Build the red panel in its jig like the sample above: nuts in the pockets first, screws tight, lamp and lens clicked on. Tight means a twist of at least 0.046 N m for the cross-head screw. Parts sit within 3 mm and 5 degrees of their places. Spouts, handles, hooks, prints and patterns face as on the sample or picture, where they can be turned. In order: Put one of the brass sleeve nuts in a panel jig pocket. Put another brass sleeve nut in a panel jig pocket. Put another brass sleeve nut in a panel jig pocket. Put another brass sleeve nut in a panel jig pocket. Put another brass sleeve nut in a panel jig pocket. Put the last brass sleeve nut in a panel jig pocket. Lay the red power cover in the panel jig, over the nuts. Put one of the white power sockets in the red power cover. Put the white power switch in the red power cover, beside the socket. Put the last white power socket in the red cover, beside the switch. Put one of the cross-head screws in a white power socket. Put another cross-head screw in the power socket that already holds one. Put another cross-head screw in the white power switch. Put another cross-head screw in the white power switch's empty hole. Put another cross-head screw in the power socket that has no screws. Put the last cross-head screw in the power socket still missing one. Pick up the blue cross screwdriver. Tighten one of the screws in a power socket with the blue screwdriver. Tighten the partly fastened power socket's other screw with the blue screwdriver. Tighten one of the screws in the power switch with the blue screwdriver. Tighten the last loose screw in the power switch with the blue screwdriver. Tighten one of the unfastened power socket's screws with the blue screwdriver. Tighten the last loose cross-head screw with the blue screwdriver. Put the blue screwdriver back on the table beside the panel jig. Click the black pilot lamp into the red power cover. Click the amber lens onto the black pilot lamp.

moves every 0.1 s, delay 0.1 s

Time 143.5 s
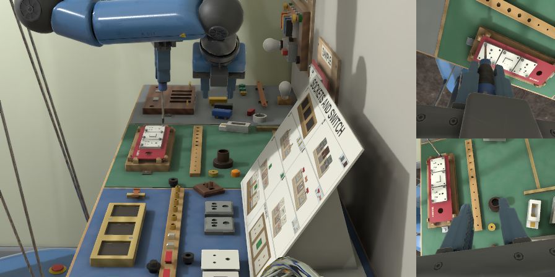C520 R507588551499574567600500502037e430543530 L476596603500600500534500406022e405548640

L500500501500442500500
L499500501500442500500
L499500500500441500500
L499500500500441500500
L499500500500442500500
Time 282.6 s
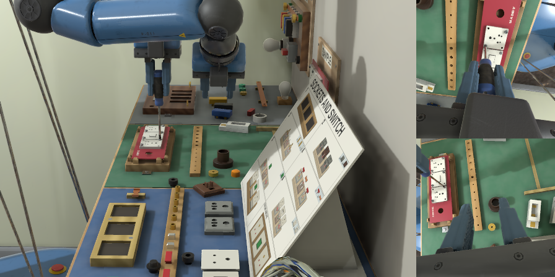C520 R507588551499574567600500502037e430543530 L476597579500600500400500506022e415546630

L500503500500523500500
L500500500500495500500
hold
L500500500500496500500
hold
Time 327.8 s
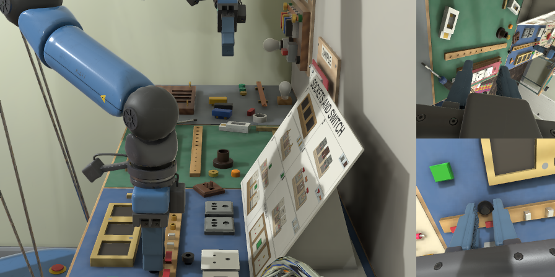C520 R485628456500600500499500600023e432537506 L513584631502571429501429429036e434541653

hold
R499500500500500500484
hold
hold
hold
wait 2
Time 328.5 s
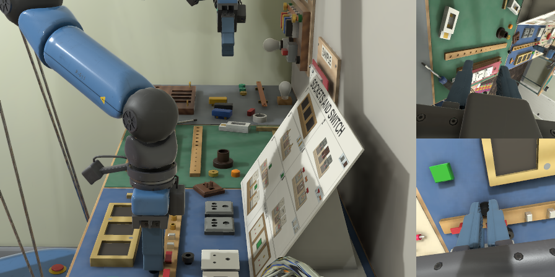C520 R485629456500600500499500600011e432537506 L513584631502570429501429429036e434541653

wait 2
R500495501
R500489501
R500480500
R500474503
R497480520
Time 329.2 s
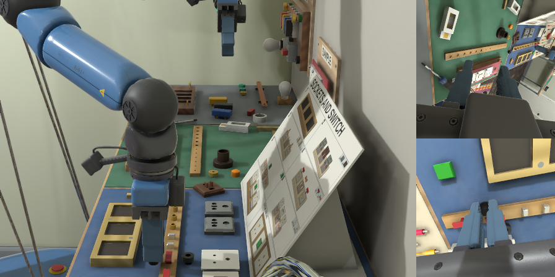C520 R485624456500600500498500600011e430539508 L513584631502571429501429429036e434541653

R496489538
R495496549
R494499553
R494500554
R495500553
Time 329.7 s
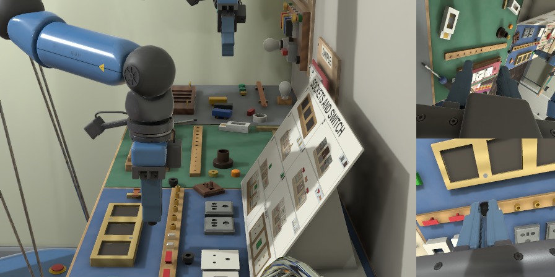C520 R482618476500600500498500600011e419546523 L513584631502570429501429429036e434541653

R494501553
R494501553
R495500553
R495500553
R494501553
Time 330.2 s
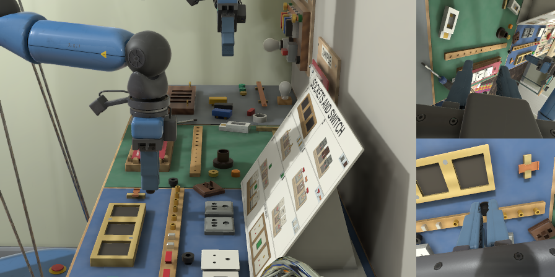C520 R479618506500600500498500600011e405549535 L513584631502571429501429429036e434541653

R494501553
R495500553
R495500553
R495501553
R495500553
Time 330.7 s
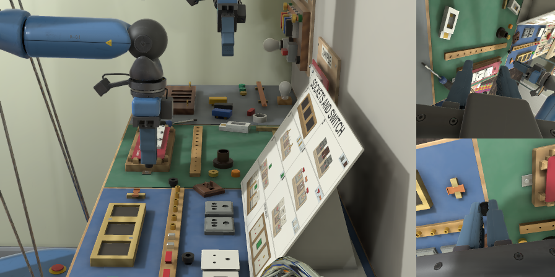C520 R475618535500600500498500600011e395549537 L513584631502571429501429429036e434541653

R495500553
R495501549
R497506535
R499509519
R501506508
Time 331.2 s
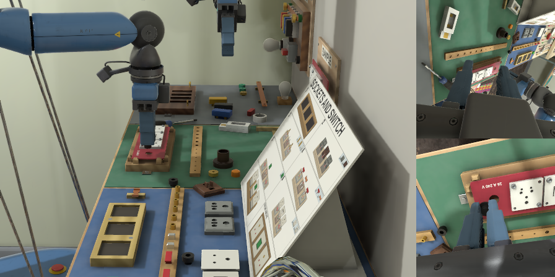C520 R471619561500600500498500600011e396549535 L513584631502571429501429429036e434541653

R501502502
hold
hold
R500503500
R500506501
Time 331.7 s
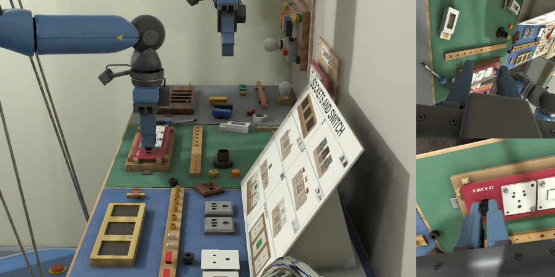C520 R471621563500600501498499600011e397549536 L513584631502570429501429429036e434541653

R500506501
R500505500
R500505500
R500504500
R500503500
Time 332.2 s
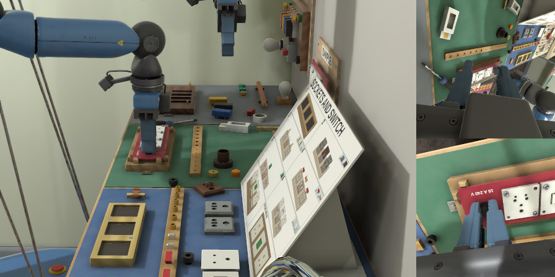C520 R471624563500600500498500600011e398549536 L513584631502571429501429429036e434541653

R500504500
R500505500
R500506500
R500507500
R499507500500500500500
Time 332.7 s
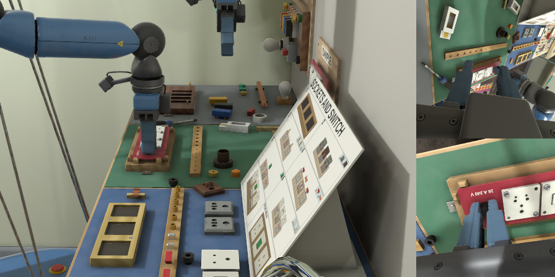C520 R472624563500600500498500600011e398549536 L513583631503570429501429430036e434541653

hold
hold
R500503500500500500510
R500500500500500500509
hold
hold
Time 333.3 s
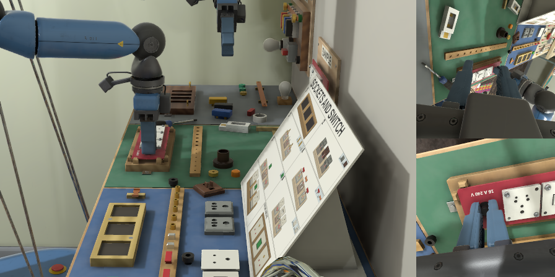C520 R472624563500600500499500600011e398549536 L513584631503570429501429429036e434541653

hold
hold
hold
hold
hold
R499490500
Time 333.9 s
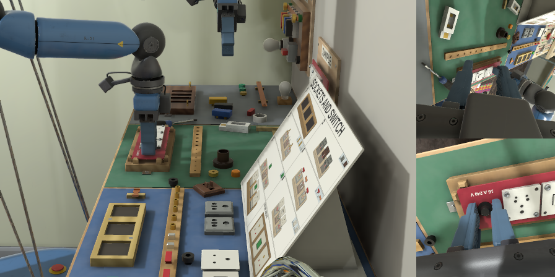C520 R472624563500600500498500600020e398549536 L513584631502570429501429430036e434541653

R502482499500501500509
R518486494500506500500
R536494488500512500500
R546499485500515500500
R549501484500516500500
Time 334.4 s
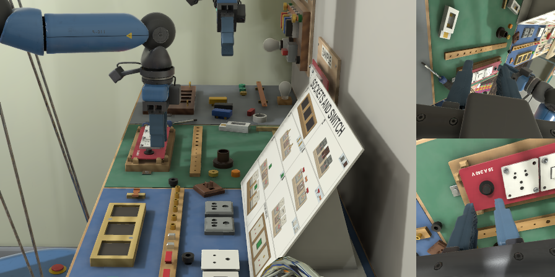C520 R479619560500600500508500600029e404549538 L513583631503570429501429429036e434541653

R549500483500516500500
R547500483499516500500
R546500484499516500500
R543500486500515499500
R533499489500511499500
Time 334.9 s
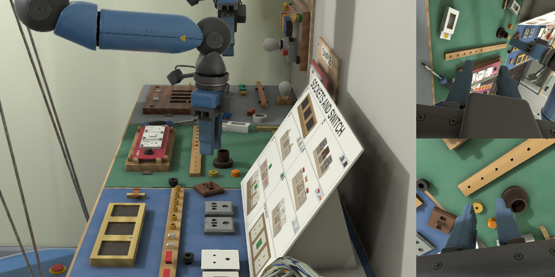C520 R507620552499600500538500592029e430544541 L513584631503571429501429429036e434541653

R521500493500507500500
R510500497
R502499499
hold
hold
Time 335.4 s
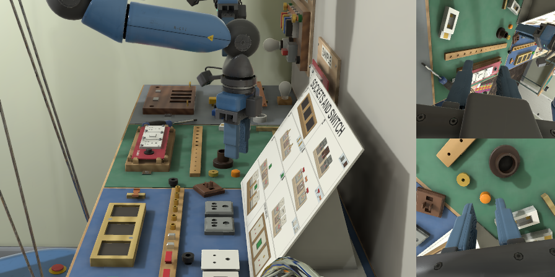C520 R517620549499600500549500587029e441539541 L513584631502571429501429429036e434541653

R500506500
R500513500
R500520500
R500524500
R500518500
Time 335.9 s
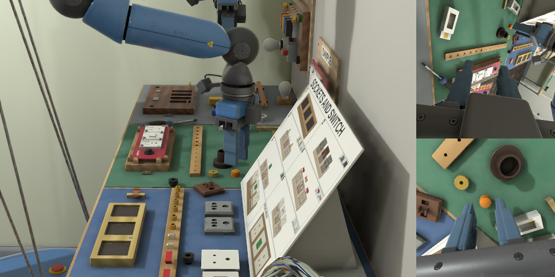C520 R517625549500600500549500587029e443538541 L513584631502571429501429429036e434541653

R500508500500500499500
R500502500
hold
hold
R500500500500500500484
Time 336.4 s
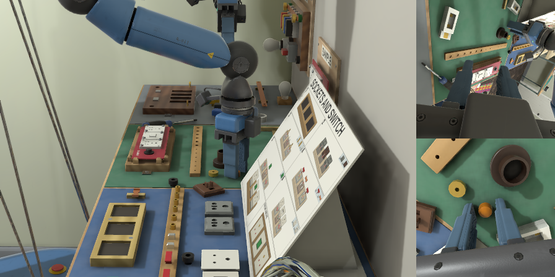C520 R517630549500600500549500587029e445536541 L513584631503570429501429429036e434541653

hold
hold
hold
hold
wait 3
R500495500
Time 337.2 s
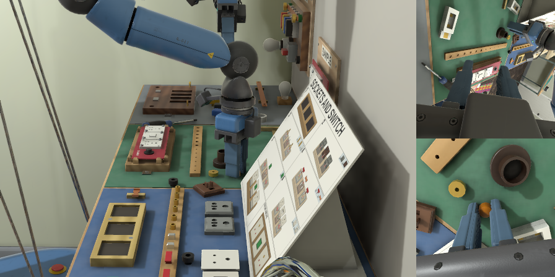C520 R517630549500600500549500587018e445536541 L513584631502570429501429430036e434541653

R499488500
R499480500
R496474501
R483477505
R467485511
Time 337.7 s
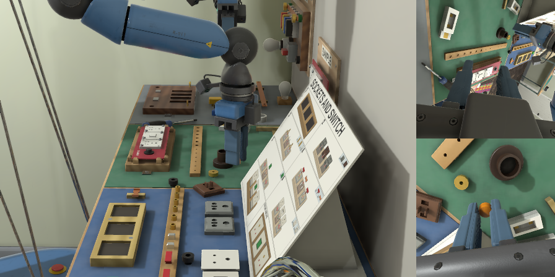C520 R517622549501600500549500587018e440539541 L513584631502570429501429430036e434541653

R455492515
R449497517
R448501518
R448501518
R450501517
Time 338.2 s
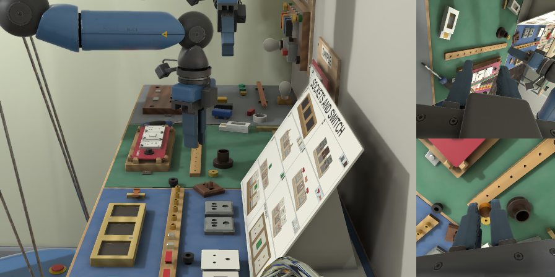C520 R493617556501600500549500587018e415547540 L513584631502570429501429430036e434541653

R453502515
R466504511
R480506507
R492504503
hold
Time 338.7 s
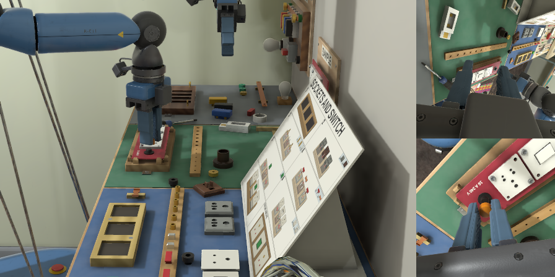C520 R472619563500600500549500587018e397549536 L513583631503570429501429430036e434541653

R501500500
hold
R500500500
R500503500
R501506500
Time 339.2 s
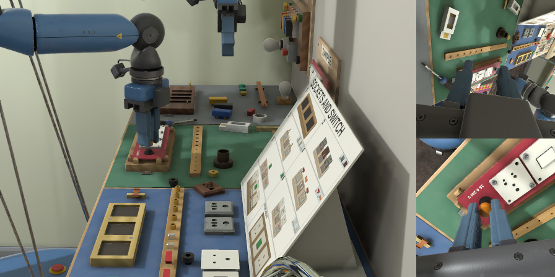C520 R471620563500600500549500587018e397549535 L513584631502570429501429430036e434541653

R501506500
R500505500
R499505500
R500504500
R500504500
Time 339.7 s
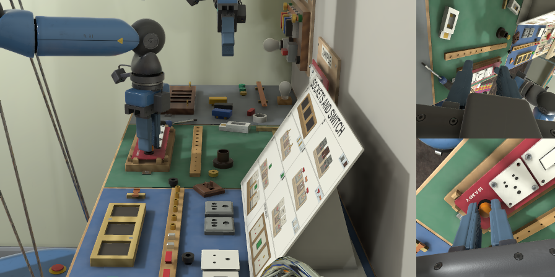C520 R471623563500600500549500587018e398549536 L513584631502570429501429430036e434541653

R500504500
R500505500
R500507500
hold
hold
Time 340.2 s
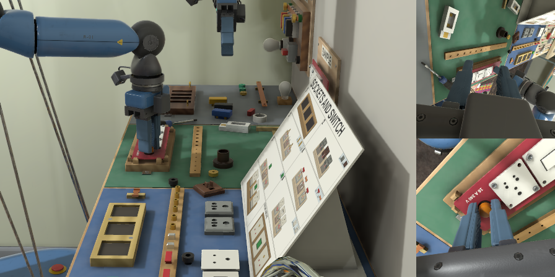C520 R472623563500600500549500587018e398549536 L513583631503570429501429430036e434541653

R499508500
R499509500
R499510500
R500512500
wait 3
R499512500500500500490
R499513500
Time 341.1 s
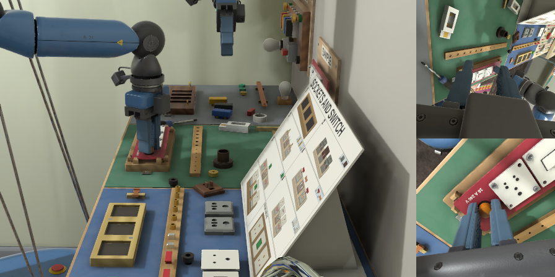C520 R472624563500600500549500587018e398549536 L512583631503570429501429430036e434541653

R499514500
R499515500
hold
hold
hold
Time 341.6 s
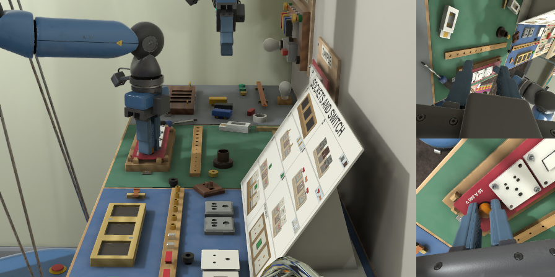C520 R472624563501600499549500587017e398549536 L512583631503570429501429430036e434541653

hold
hold
R500507500501500501510
R500501500501500501509
R500500500
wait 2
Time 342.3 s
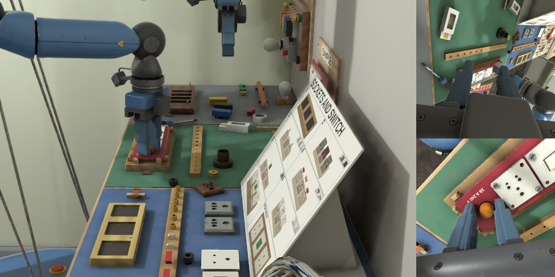C520 R471624562500600500549500587027e398549536 L513584631502571429501429429036e434541653

hold
hold
hold
hold
L500500500
hold
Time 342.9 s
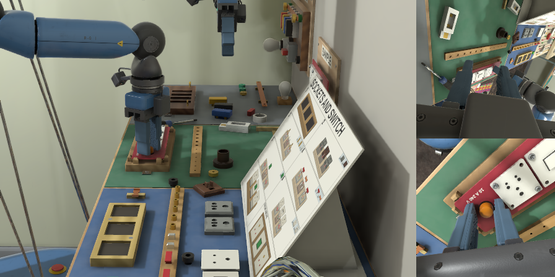C520 R471624563500600500549500587026e398549536 L513583631502571429501429429036e434541653

hold
R500491502
R500480502
R500466501500500500500
R499458500
R499464500
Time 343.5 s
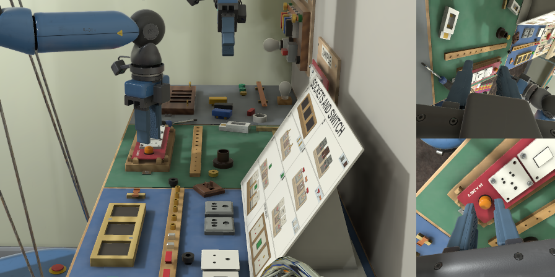C520 R472615563500600500549500587026e397549535 L513583631502570429501429430036e434541653

R500476499
R500489499
R500497500
hold
hold
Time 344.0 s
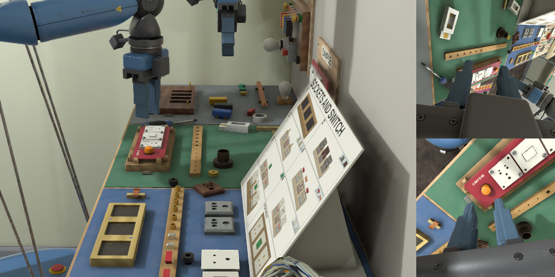C520 R471604563500600500549500587026e396549535 L513583631502570429501429430036e434541653

hold
hold
hold
hold
hold
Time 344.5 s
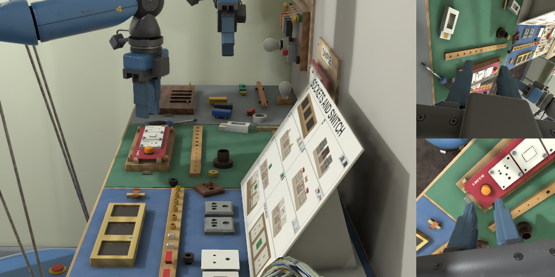C520 R471604563500600500549500587026e396549535 L513583631502570429501429429036e434541653

hold
hold
hold
hold
hold
